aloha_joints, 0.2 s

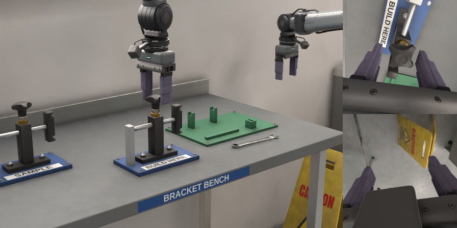R joints 23 4 9 62 1 -86 -10, 553 -335 57, 0 0 -100, 0 -100 0, 94. L joints 47 81 -69 82 -68 -4 -3, 372 600 181, 0 1 -100, 100 -5 0, 58. Torso joints 661. Base. Camera -631 1628 557, 65 -70 -28, -74 -68 -1
[0.824, 1.408, -1.202, 1.434, -1.188, -0.067, -0.055, 0.62, 0.401, 0.066, 0.157, 1.089, 0.012, -1.494, -0.183, 1.00, 0.661, 0.000, 0.000, 0.000]

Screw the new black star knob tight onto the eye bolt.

[0.895, 1.405, -1.279, 1.424, -1.181, -0.047, 0.085, 0.59, 0.399, 0.065, 0.157, 1.096, 0.013, -1.500, -0.183, 1.00, 0.659, 0.000, 0.000, 0.000]
